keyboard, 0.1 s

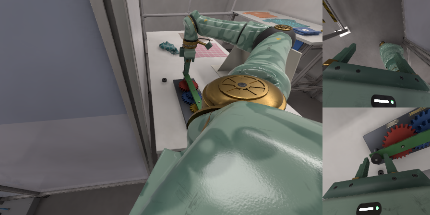R 136 343 585, 2 100 0, -8 1 -100, 42. L -452 282 -279, 0 100 1, 47 0 88, 110. Base. Head -62 48. Camera 1281, 0 74 67, 100 0 0

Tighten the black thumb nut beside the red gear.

R> q11
